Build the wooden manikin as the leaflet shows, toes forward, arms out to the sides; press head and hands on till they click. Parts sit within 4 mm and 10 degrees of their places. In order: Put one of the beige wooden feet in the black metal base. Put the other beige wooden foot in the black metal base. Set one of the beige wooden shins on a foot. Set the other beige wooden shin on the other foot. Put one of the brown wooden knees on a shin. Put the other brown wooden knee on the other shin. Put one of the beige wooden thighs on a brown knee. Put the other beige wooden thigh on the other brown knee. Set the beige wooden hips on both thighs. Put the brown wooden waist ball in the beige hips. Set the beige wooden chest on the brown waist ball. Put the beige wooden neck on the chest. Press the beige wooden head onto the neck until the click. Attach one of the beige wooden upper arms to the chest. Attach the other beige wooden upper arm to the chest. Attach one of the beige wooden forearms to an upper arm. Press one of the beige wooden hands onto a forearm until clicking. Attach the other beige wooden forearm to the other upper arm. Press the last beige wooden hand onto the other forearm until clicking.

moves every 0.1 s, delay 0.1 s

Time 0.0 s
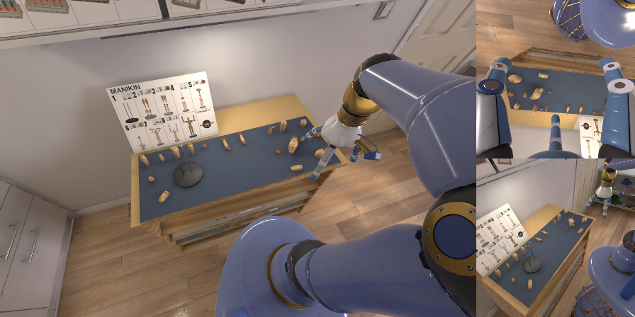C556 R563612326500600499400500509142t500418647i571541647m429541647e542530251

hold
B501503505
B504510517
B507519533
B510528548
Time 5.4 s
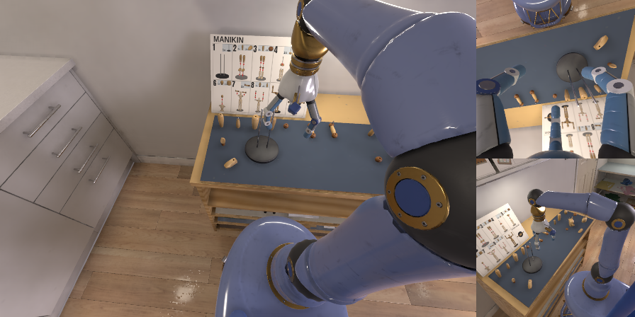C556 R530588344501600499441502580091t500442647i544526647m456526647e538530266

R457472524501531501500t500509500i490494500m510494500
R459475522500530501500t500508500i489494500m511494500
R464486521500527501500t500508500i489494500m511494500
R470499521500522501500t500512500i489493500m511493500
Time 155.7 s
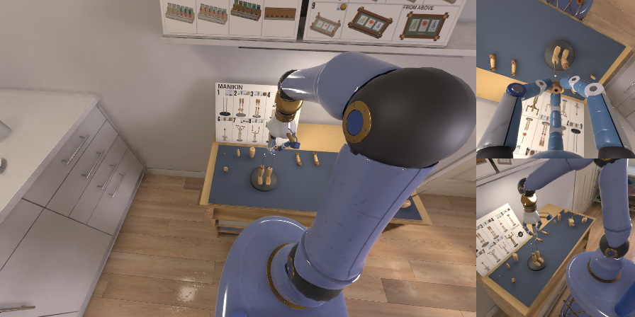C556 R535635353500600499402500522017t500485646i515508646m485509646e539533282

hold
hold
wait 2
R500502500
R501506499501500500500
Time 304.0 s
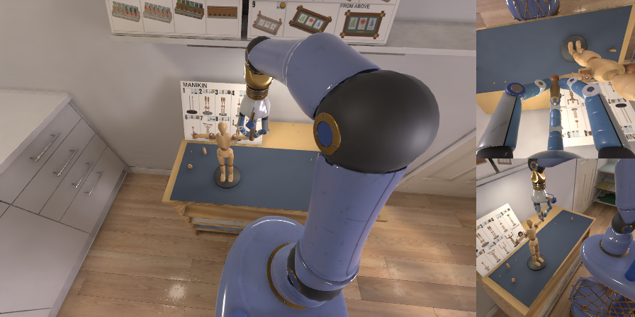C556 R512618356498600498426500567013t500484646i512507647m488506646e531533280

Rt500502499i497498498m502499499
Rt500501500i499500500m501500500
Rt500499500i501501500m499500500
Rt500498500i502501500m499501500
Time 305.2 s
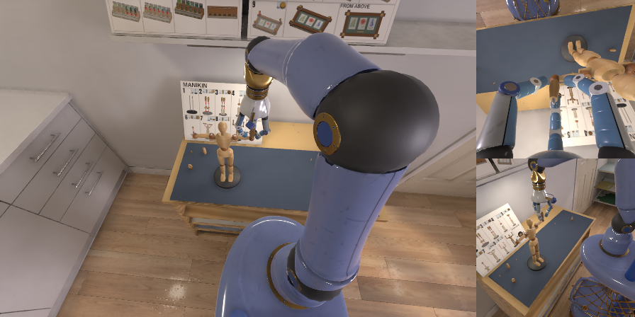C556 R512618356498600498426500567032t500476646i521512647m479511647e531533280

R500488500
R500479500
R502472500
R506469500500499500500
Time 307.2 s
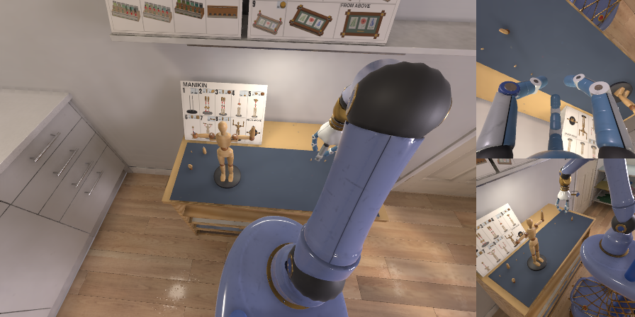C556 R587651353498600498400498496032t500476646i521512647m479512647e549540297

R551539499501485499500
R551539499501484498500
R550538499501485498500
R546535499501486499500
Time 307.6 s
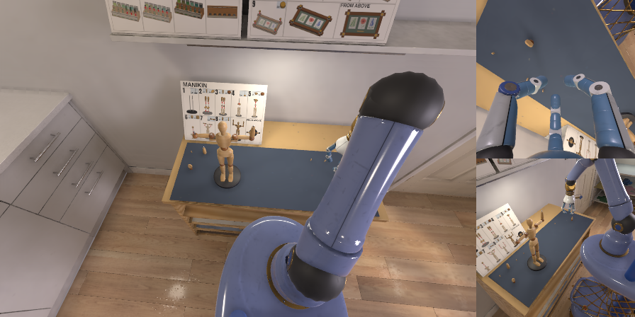C556 R608667352499600498404499474032t500476646i521512647m479512647e564551307

R539530500501488499500
R531524500501491499500
R522518500501493499500
R515512500501496499500
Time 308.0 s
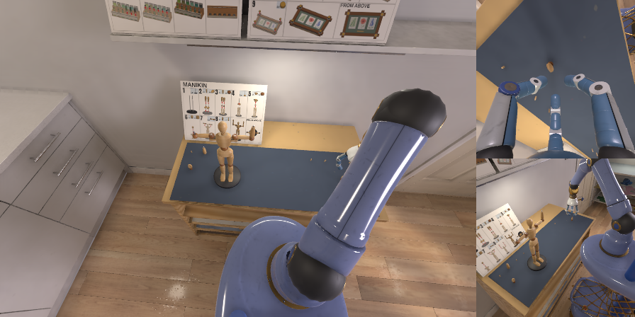C556 R619677351499600498408499462032t500476646i521512647m479512647e575560310

R508506500501498499500e510504497
Re506501497
R501499500
hold
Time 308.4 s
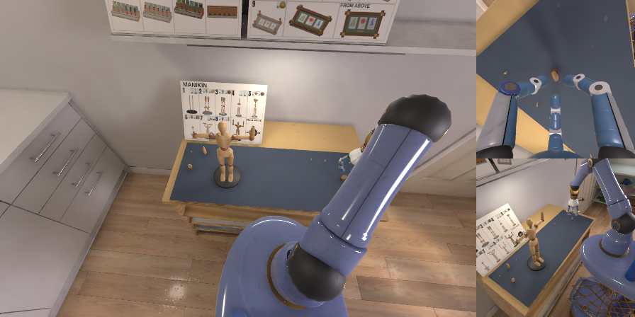C556 R621678351500600499408500460032t500476646i521512647m479512647e578561310

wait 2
R500501500
R500504500e505502499
R500509500e509504498
R500515500
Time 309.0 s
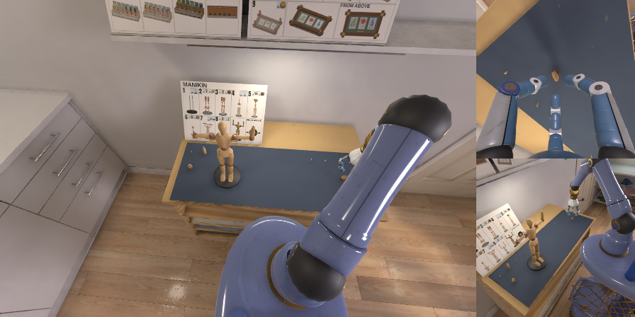C556 R622679351500600499408500460032t500476646i521512647m479512647e580562309

R500520500
R500523501
R500521500
R500516500e510510500
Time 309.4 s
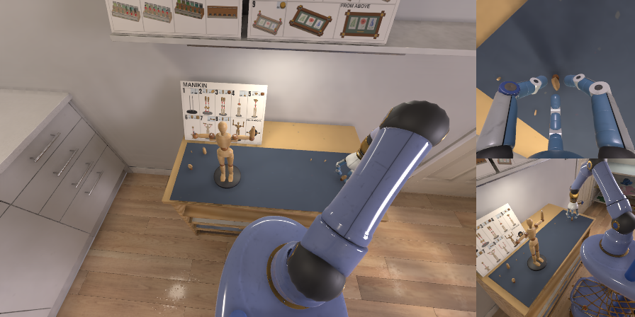C556 R621689352500600499408499460032t500476646i521512647m479512647e583567312

R500510500
R500505500
hold
hold
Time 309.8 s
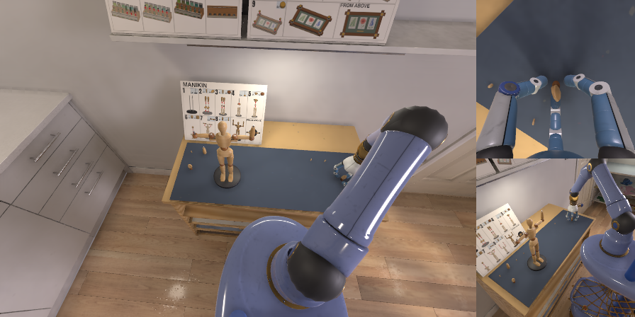C556 R622692352500600499408500460032t500476646i521512647m479512647e585569312

hold
Rt500502500i497498500m502499500
Rt500505500i495497500m504498500
Ri495497500m504498500
Rt500505500i495497499m504498500
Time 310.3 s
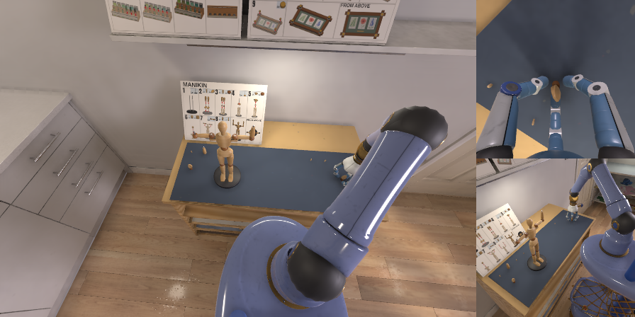C556 R621692352500600499408500460023t500481646i517509647m482510647e585569312

Rt500505500i495497499m504498500
Ri495497500m504498500
Rt500505500i496498500m504498500
Rt500505500i496498500m504498500
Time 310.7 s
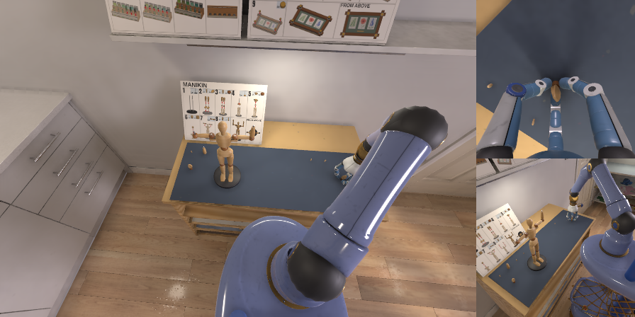C556 R621692352500600499408500460014t500485646i513507647m486508647e585569312

Ri495498500m504497500
Rt500499500i499500500m505497500
Rt500503498i495497497m504498497
R500500500t500507496i491495494m508496495
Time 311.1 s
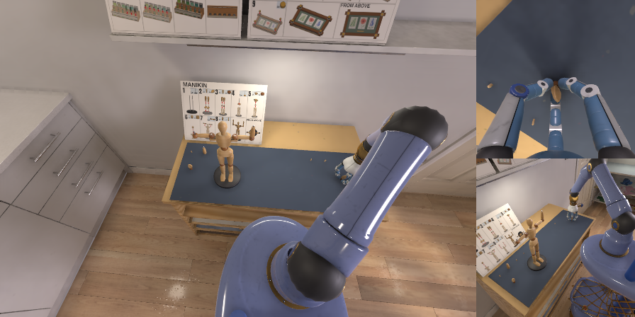C556 R621692352500600499408500460011t500486647i512507647m489506647e585569312

Rt500506497i493496496m505498496
R500498500t500505498i494497497
R500496500m504497498
R500492500
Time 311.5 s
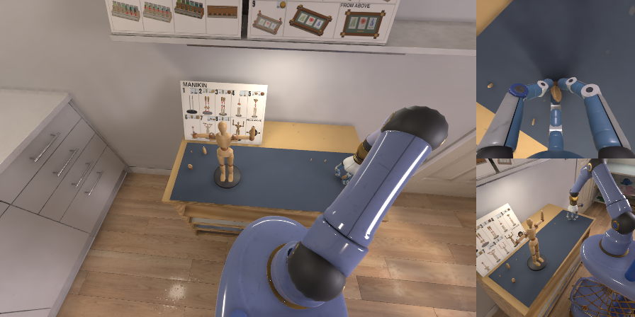C556 R622691351500600499408500460009t500488646i511506647m489507646e585568311

R500489500
R499484500
R496480500
R490476500
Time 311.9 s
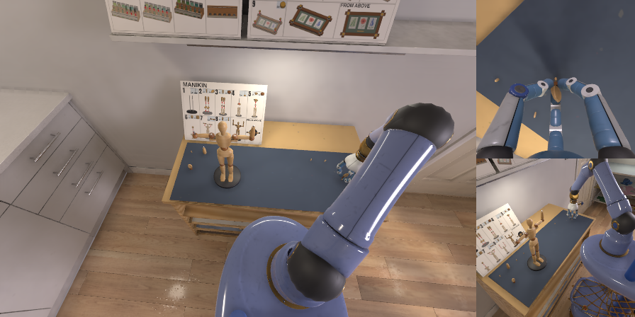C556 R621685352500600499408500460009t500488646i511506647m488507646e583564309

R483472501500499501500
R475469501
R468467501t500505498i494495497m505496497
R460465501i493495496m506495496
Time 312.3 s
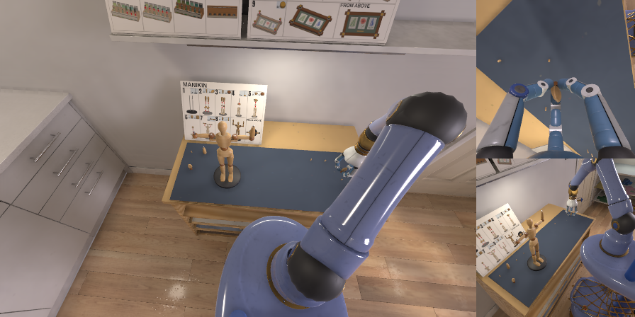C556 R611672352500600500409500459009t500488646i511506647m488507646e575554305

R455463501499499501500t500506497i492494495m507495496
R451462501
R450462502i492495496
R449462502499499501500
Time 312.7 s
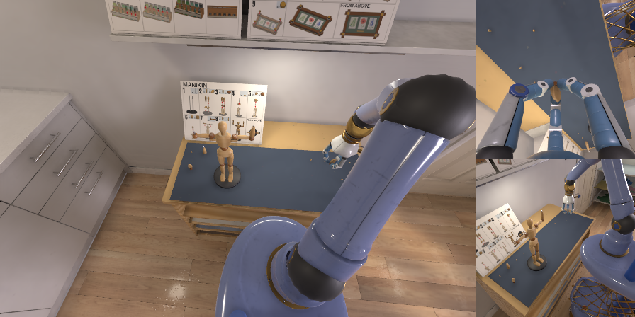C556 R591656353500600499409500459009t500488646i511505646m489506646e561543296

R450462502
R450462502
R450462502500499502500
R449463502
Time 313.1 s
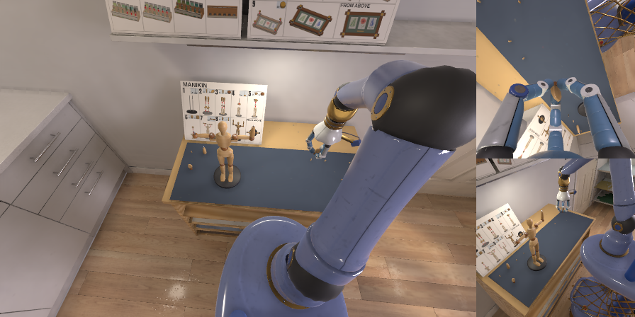C556 R567638354499600500410499457009t500488646i511505646m489506646e550535286

R449463502499499501500
R449462502499499501500
R450462502
R450462502499499502500
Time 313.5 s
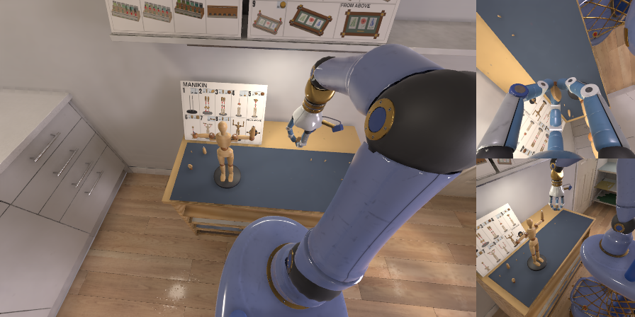C556 R545622355499600500410499456009t500488646i511505646m489506646e543532279

R450462503
R450463503
R452466502
R457471502499499501500
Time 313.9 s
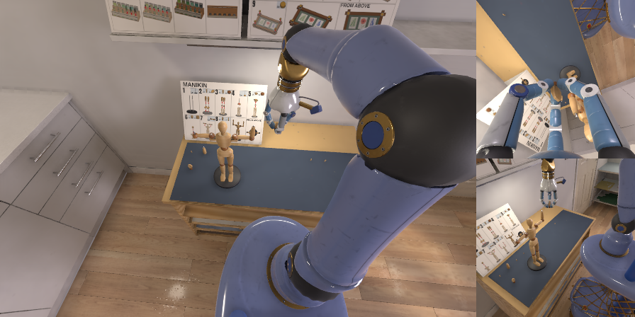C556 R527608355498600499410498456009t500488646i511505646m489506646e539532276

R463478502
R472485502
R480490501i492496496m506495497
R488496501500499501500i494497496m504495497
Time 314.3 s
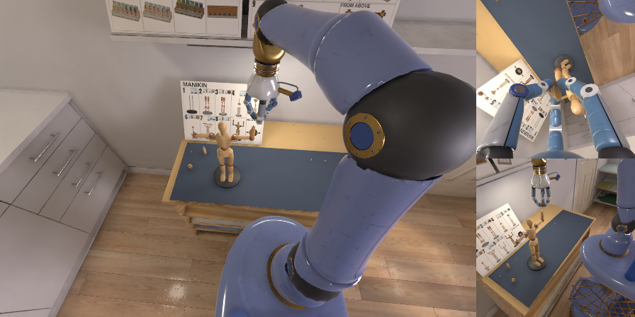C556 R514601356498600498411497455009t500488646i511505646m489506646e537532279

R494500501t500505498i495498497m503496498
R498501500
hold
hold
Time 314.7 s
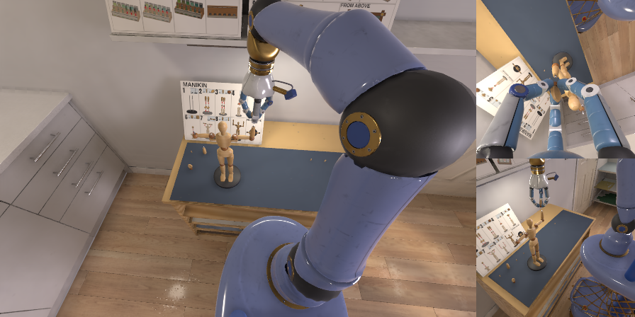C556 R513601356497600498411497454009t500488646i510506646m488506646e537532279

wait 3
R500500500
hold
hold
R501502499499505501500
R501505499498509501500i496496498m505497498
R502509499498510501500
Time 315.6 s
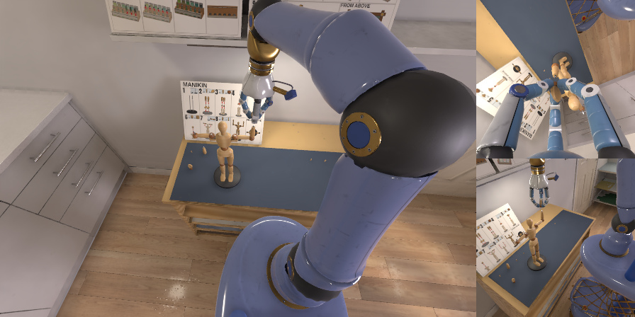C556 R513602356496600497408495460009t500488646i510506646m488506646e537533279

R501511499497510501500
R501509499498507501500
R501507500
R500505500
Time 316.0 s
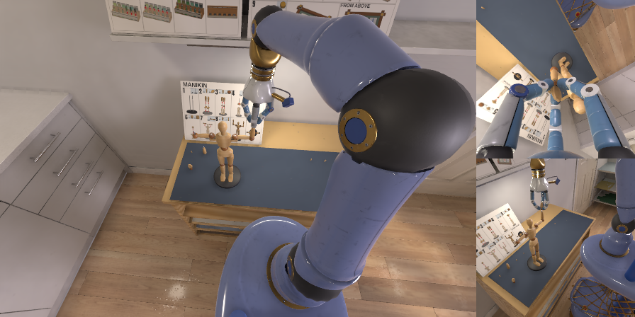C556 R513606356495600495405493469009t500488646i511505646m488507646e537533280

R500503500
hold
R500500500
R500500500
hold
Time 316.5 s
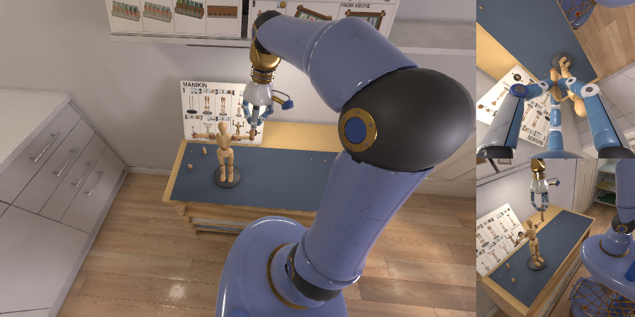C556 R513607356495600495405493469009t500488646i511505646m488507646e537533281

Ri495498498m504496498
hold
hold
R500501500
R500503500
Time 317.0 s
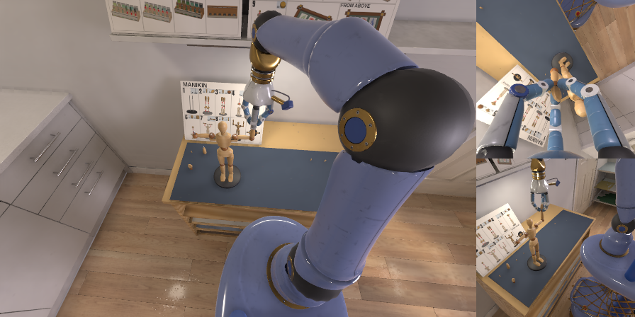C556 R513607356495600495405493469009t500488646i511506647m488507647e537533281

R500505499500500501500
R500506499
R501506500501500501500
R500505500i495497497m505496497
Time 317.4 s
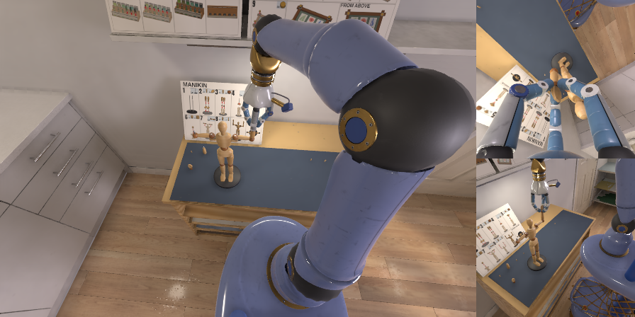C556 R513609356494600496405493469009t500488646i511506647m488506647e538533280

Rt500506497i494496496
R499502500i493496496m506495496
hold
hold
Rt500507497
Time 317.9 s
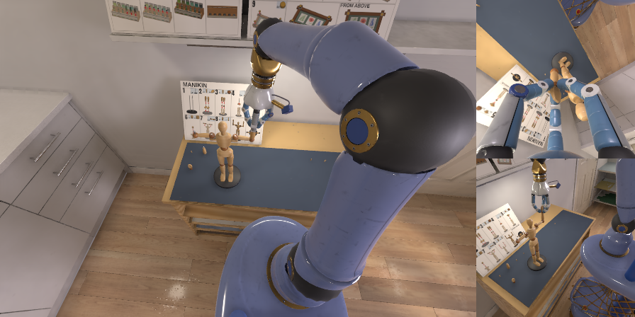C556 R513610356493600496405493469009t500488646i510505646m488506646e538533280

R499501500
R499499500
R499497500
R499496500
R500497500t500505497i495497497m505496497
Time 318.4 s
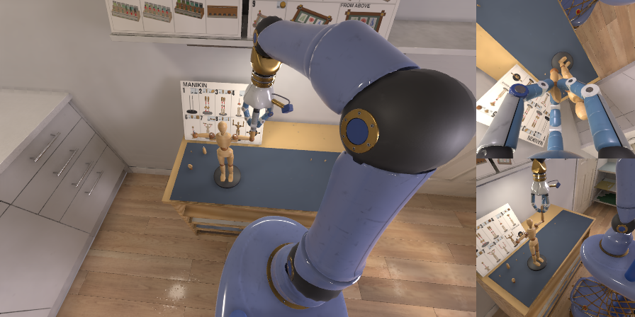C556 R513609355493600496405493469009t500488646i510505646m488506646e538533280

R500498500t500504498i496497498m504497498
hold
Rt500505498
hold
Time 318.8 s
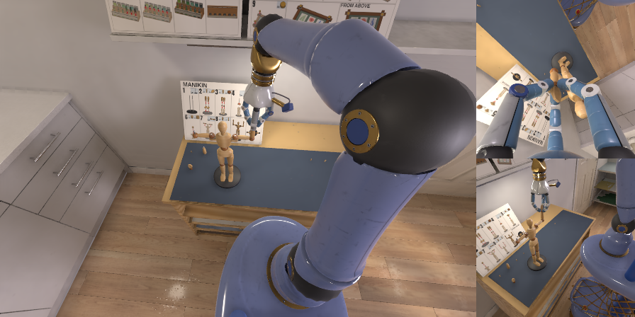C556 R513608355493600496405492469009t500488646i511506646m488506646e538533280

Rt500503499i497498499m503498499
Rt500501500i499500500m501500500
Rt500499500i501500500m499500500
Rt500498500i501501500m499501500
Rt500498499i502501499m498501499
Rt500497500i502501500m497501500
